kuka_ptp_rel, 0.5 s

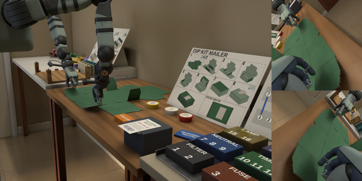R joints 110 17 -19 114 -47 -4 -104, 353 -227 831, 0 -3 -100, 17 99 -3, 25, tips 14 14 90, 13 68 92, 6 37 62, -9 34 55. L joints 107 31 20 120 -7 6 -103, 348 116 833, -2 4 -100, -18 98 4, 26, tips 14 -14 90, 13 -68 91, 5 -37 62, -9 -33 55. Torso joints 789. Base. Camera -124 -1331 1198, 51 83 -25, 85 -52 0

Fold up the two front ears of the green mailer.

R: PTP_REL {A1 -0.51, A2 4.58, A3 4.75, A4 5.63, A5 -4.30, A6 7.40, A7 0.36}
R: GRIP(29.0)
R: SET_thumb({thumb_x -1.0, thumb_y 0.1, thumb_z 0.0})
L: PTP_REL {A1 -5.34, A2 2.93, A3 5.53, A4 3.26, A5 -6.50, A6 9.70, A7 1.65}
L: GRIP(28.9)
